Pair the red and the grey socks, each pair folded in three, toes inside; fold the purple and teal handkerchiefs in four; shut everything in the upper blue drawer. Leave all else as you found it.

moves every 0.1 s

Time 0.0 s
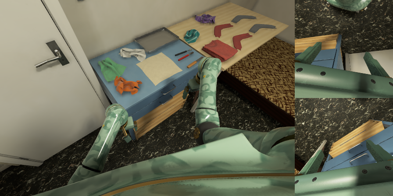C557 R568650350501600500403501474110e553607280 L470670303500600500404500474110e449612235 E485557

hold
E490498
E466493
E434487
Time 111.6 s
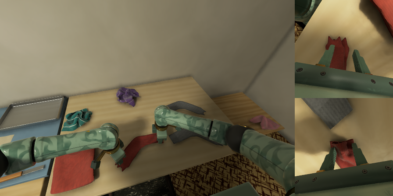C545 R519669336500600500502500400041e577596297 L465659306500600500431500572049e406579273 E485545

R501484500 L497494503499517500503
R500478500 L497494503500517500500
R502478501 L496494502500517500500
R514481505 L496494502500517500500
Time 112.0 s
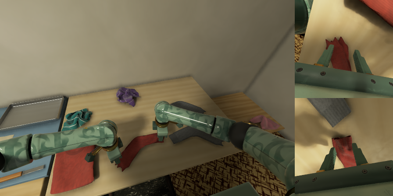C545 R520661337500600500502500400042e580593299 L464656307500600499453501588052e405577273 E485545

R526484509 L496494503500518499500
R531486510 L497494503500518499500
R531486510 L497494502500517500503
R532486510 L496494502500517500500
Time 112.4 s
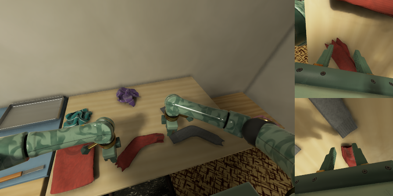C545 R532654341500600500502500400042e590588299 L462654308500600499478501598055e404575273 E485545

R532486511 L497495503500516500500
R531486511 L498497502500510500500
R529487510
R518492506
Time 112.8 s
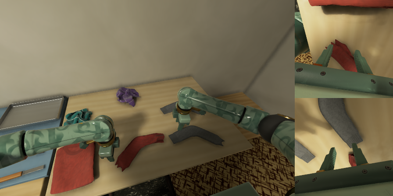C545 R546648345500600500502500400042e599582298 L461653309500600499494501600055e403574273 E485545

hold
R500499500
hold
hold
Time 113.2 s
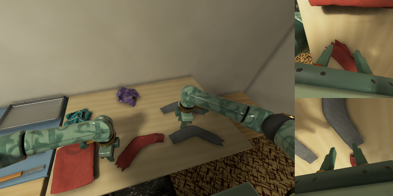C545 R547647346500600500502500400042e600582298 L461653309500600499493501600055e403574273 E485545

R500500499
R500500499
L501499499
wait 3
B500500499
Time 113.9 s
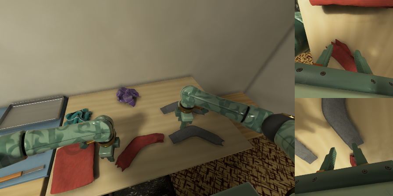C545 R547648346500600500502500400042e600582298 L461653309500600499493501600055e403574273 E485545

B501499495
B502498490
R501500500 B502498488
B502499488
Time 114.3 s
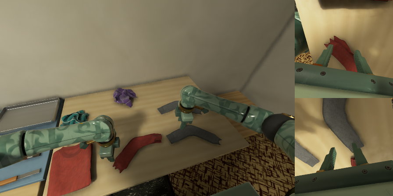C545 R547648346500600500502500400042e599582298 L461653309500600499493501600055e403574273 E485545

B502499490
hold
hold
hold
hold
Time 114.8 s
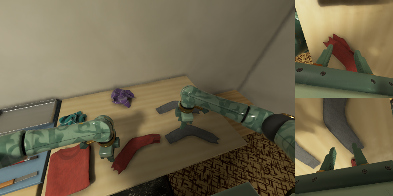C545 R547648346500600500502500400042e600582298 L461653309500600499493501600055e403574273 E485545

hold
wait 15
R500499500 L500499500
Re502502501 Le498502501
Re503504502 Le497503502
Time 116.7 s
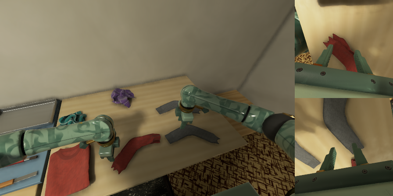C545 R547646346500600500502500400042e600581297 L461651309500600499493501600055e403573273 E485545

R500499499e504506502 L500499499e496504503
R500498500e504506503 Le496505503
Re504507504 Le495506504
Re504508504 L500499500e495507505
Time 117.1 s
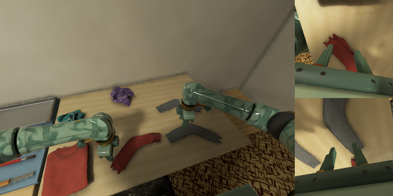C545 R548641344500600500502500400042e602578297 L462646307500600499493501600055e401570273 E485545

Re505510505 Le495508506
Re505510505 Le494508507
Re505511506 Le494508507
Re505511506 Le494508507
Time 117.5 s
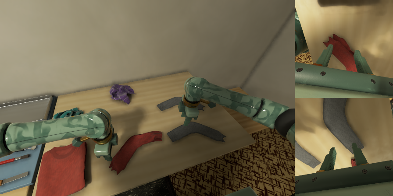C545 R549632342500600500502500400042e605574297 L462637305500600499493501600055e399565273 E485545

Re505510507 Le495509507
R500499500e504510507 Le495508508
Re504511507 Le495508508
Re504511507 Le495508508
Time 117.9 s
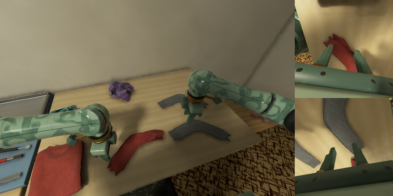C545 R549623338500600500502500400042e608570296 L463628301501600499493501600055e398559273 E485545

Re504510507 Le496508508
Re503510507 Le496508508
Re503510507 Le496507508
Re503510507 Le497507508
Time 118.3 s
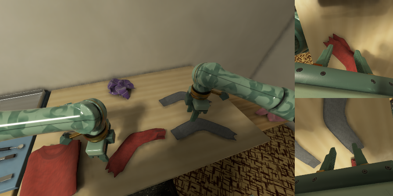C545 R550614335500600500502500400042e611565296 L464619298501600500493500600055e397554273 E485545

R500500500e503509507 L500500500e497507508
Re502508506 Le498506507
Re502507505 Le498504506
R500500499e501506504 Le499503505
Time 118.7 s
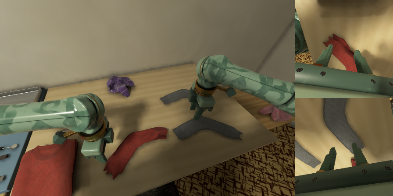C545 R551606332500600500502500400042e613561295 L465611295500600499493501600055e396549273 E485545

Re501505503 L500501499e499504504
R500501500 Le499503503
hold
hold
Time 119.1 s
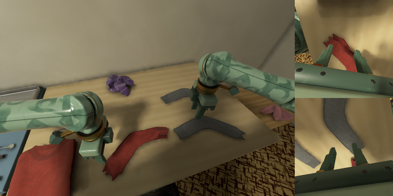C545 R551604331500600500502500400042e613561295 L465609294501600499493501600055e396547273 E485545

hold
hold
hold
hold
hold
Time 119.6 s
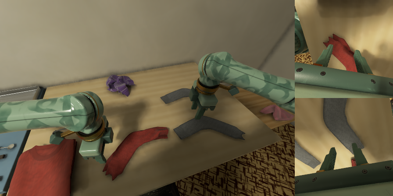C545 R551604331500600500502500400042e613561295 L465609294500600499493501600055e396548273 E485545

B503506500
B509515500
B512521500
B511521500
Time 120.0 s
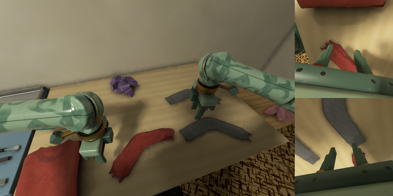C545 R552604330500600500502500400042e615561295 L465609294501600499493501600055e398547272 E485545

B508514500
B504505495
B503500483
B505500467
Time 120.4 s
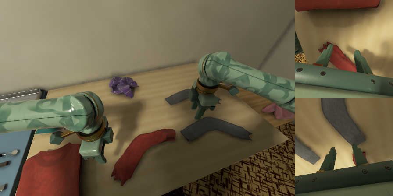C545 R551604331500600500502500400042e612561297 L465609294501600499493501600055e395548271 E485545

B508500452
B510500442
B511500437
B510500439
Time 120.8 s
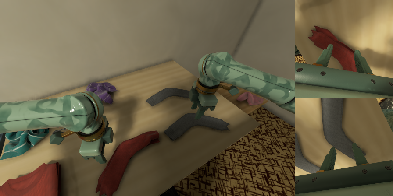C545 R551604331500600500502500400042e611561297 L465609294500600499493501600055e395548270 E485545

B509500446
B507500458
B504500474
hold
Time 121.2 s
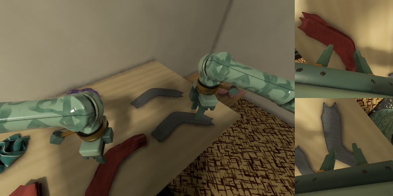C545 R551605331500600500502500400042e613561295 L465609294500600499493501600055e396548272 E485545

hold
hold
hold
hold
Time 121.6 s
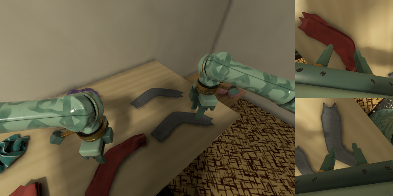C545 R551605331500600500502500400042e613561295 L465609294500600499493501600055e396548273 E485545

hold
R499501506 L503501509501497499500
R498503513500501500500 L506502519501494497496
R498504518 L509503524502493496500
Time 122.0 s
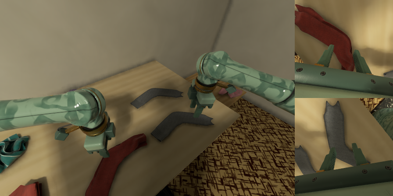C545 R551605334500600500501500400042e612561296 L467610299503600500488500599051e397549274 E485545

R497505520500501500497 L509503527503492496500
R497505522 L510502530503491495500
R497505523501502500500 L511503533503490495495
R496505525 L512503535503489495500
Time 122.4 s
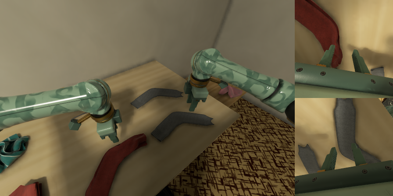C545 R550608345500600500498500400039e606564300 L472612313510599505473498596046e402552276 E485545

R496506526501502500500 L512503536503489494497
R496506527 L512504538504489494500
R496506528500502500496 L513504539504488494497
R497506528 L513503539504488494500
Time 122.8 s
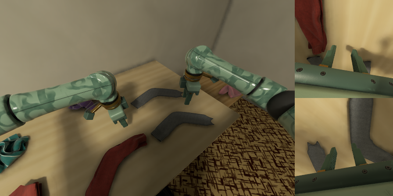C545 R548611357500600499496499400035e598566305 L477614330517598511457498590040e409555280 E485545

R497506528501502500495 L513503539504488494497
R496506527 L512503539504489494500
R496506527501501500500 L512503538504489494497
R496505526501502500500 L511503536504489495500
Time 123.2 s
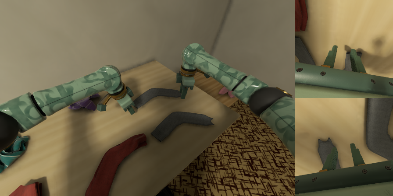C545 R547614369500600499494499400034e588567310 L482615347523596518442498581034e419558283 E485545

R496505525502502500497 L511502535504489495500
R497505523 L511502532504490495500
R497504521501501500500 L510502529504491496496
R497503518 L508501526503492496500
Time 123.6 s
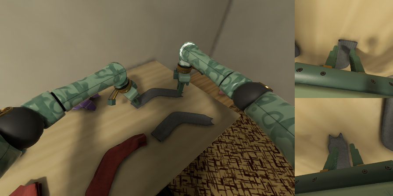C545 R545616379500600499492499400031e577565313 L487617360526593525431500572030e431560286 E485545

R498504515501501500500 L507501522503493497500
R499508509 L504505513502496498500
R500512503 L501511504
R500515500 L500513500
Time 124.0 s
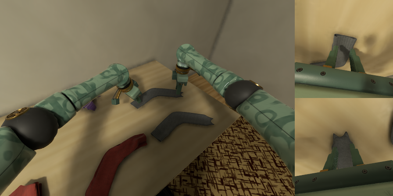C545 R545621382500600499491499400031e571565315 L488620365527592528427501569030e439561286 E485545

R500515500 L501513500
R500514500 L501512500
R500511499 L500511499
R500506499501500500497 L500507499
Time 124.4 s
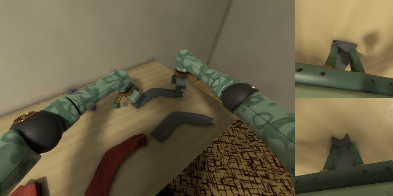C545 R545626382500600500491500400031e570567315 L488625365527592528427500569030e441564286 E485545

R500502499501500500509
hold
hold
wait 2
R500502500499500500495 L500501500500500500494
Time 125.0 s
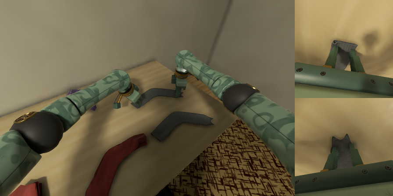C545 R545626382500600501491501400029e570567314 L488626365527592528427500569030e441564286 E485545

hold
R500502499
hold
R500502499500500500495 L500501499500500500495
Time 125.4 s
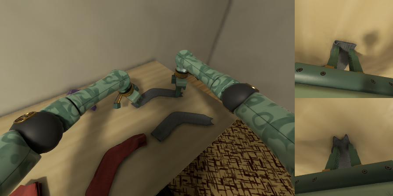C545 R545626382500600500491500400025e570567315 L488625365527592529427500569024e441564286 E485545

hold
hold
hold
R500502499499500500494 L500501500499500500495
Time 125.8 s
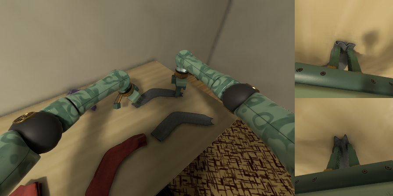C545 R545626382500600501491501400014e570567314 L488625365527592529427500569014e440564286 E485545

hold
hold
hold
R500502499500500500496 L500501499500500501496
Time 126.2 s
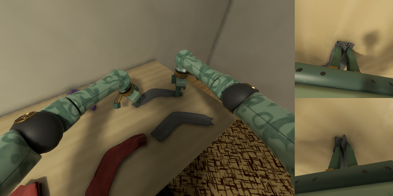C545 R545626382500600500491500400010e570567315 L488625365527592528427500569010e441564286 E485545

hold
L500501500500500500500
hold
hold
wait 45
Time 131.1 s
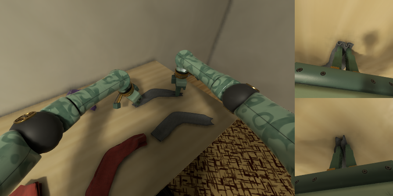C545 R545626382500600501491501400010e570567314 L488625365527592528427500569010e441564286 E485545

R500502499499500500497 L500501499500500500497
L500501499500500500497
hold
hold
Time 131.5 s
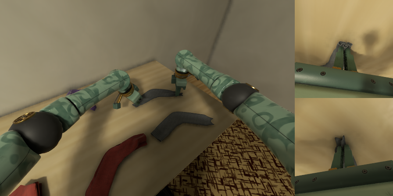C545 R545626382500600500491500400006e570567315 L488625365527592529427500569005e441564286 E485545

R500502499500501500495 L499502500500500500495
hold
hold
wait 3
R501494498 L501494498
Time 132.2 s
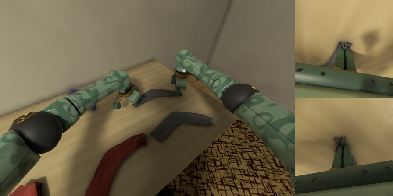C545 R545626382500600500490500400003e570567315 L488625365527592529427500569003e440564286 E485545

R502486496 L502487496
R503480495 L502482495
R503479494 L502481494
R504482492 L504482493
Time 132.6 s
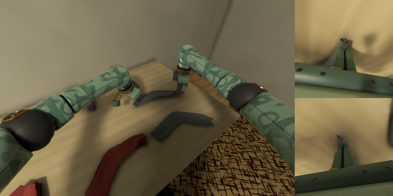C545 R546619380500600501490501400003e575566314 L489619363527592529427500569003e436562286 E485545

R506484490 L506484490
R507485488 L507485488
R506485487 L506485488e491490502
R506485488 L506485489
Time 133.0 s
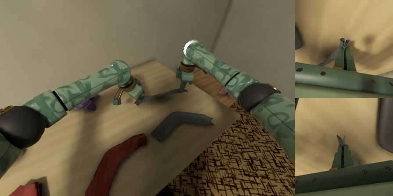C545 R548612376500600501490501400003e583565312 L492612359527592529427500569003e432558286 E485545

R507486487 L506486488499500500500
R510490483 L510491483
R513496478 L513496478
R514499475 L514498476
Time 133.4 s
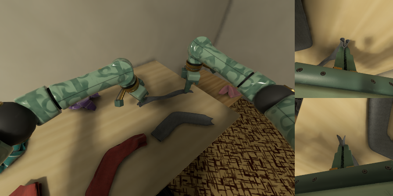C545 R552608368500600501490501400003e592565309 L496608352527592529427500568003e428556286 E485545

R514499474 L514499476
R514499474 L513499476
R514500475 L513499476
R513499475 L514499476
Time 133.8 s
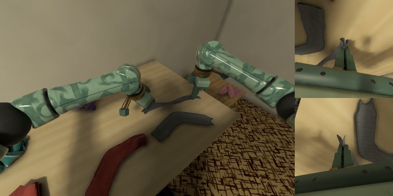C545 R558608357500600501490501400003e604564302 L502607341527592529427500568003e426556286 E485545

R513499476 L513500477
R511501480 L511501481
R508504485 L508503486
R507505488 L507504488
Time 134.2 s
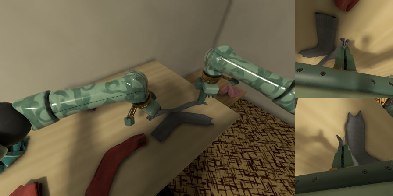C545 R563608349500600501490501400003e612563296 L507608333527592529427500569003e427556286 E485545

R507505489e508503491 L506505489
R506506488 L507507488
R507509488 L507510488
R507511488 L506511489
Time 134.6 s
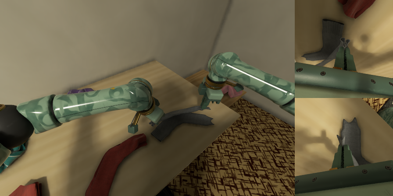C545 R566611344500600501490501400003e616564292 L510611328527592529427500569003e428558286 E485545

R506511488 L506511489
R505511489 L506511489
R506512490 L506512489
R506512490 L505512490
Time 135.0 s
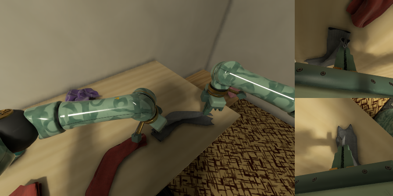C545 R569617339500600500490500400003e619564287 L512617323527592528427500569003e429561285 E485545

R505512490 L505511491
R504510492 L504510493
R502509495 L502510495
R501509496 L501509497
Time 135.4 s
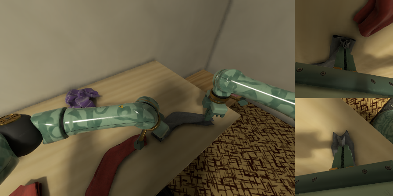C545 R570622336500600500490500400003e621565284 L514622320527592528427500569003e430565284 E485545

R502508497 L501508497
R502505498 L501505498
hold
hold
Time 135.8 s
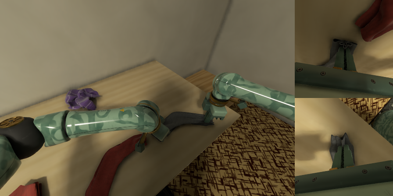C545 R571624335500600500490500400003e621565284 L514624320527592528427500569003e431566284 E485545

hold
R500503499 L500502499
R500507499500500500510 L500504499500500500510
R499505500500500500505 L500504500500500500505
R500502500500500500510
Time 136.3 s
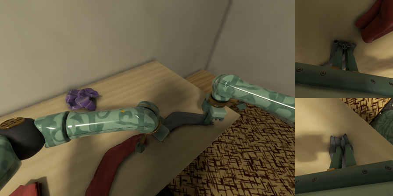C545 R571626336500600500490501400007e621566284 L514625320527592529427500569007e431567284 E485545

L500502500500500500506
hold
hold
R500502500499500500507 L500502500500500501507
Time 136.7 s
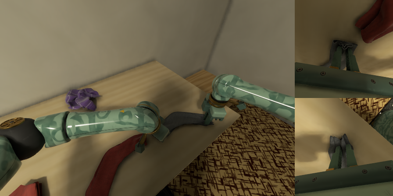C545 R571626335500600500490501400013e621566284 L514625320527592529427500569013e431567284 E485545

hold
R500502500500500500507 L500502500500500500507
hold
R500502500500500500507 L500502499499500500507
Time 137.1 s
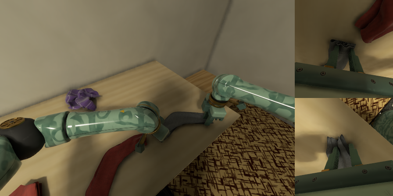C545 R571626335500600500491500400026e621566284 L514625320527592529427500569026e431567284 E485545

hold
R500500500 L500500500
R500493500 L500494500
R500484500 L501486500
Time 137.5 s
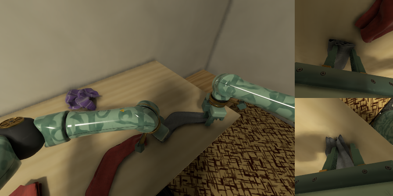C545 R571625335500600500491500400033e621565284 L514624320527592528427500569033e430566284 E485545

R500479499 L500480500
R500479499 L500481499
R500487500 L500488499
hold
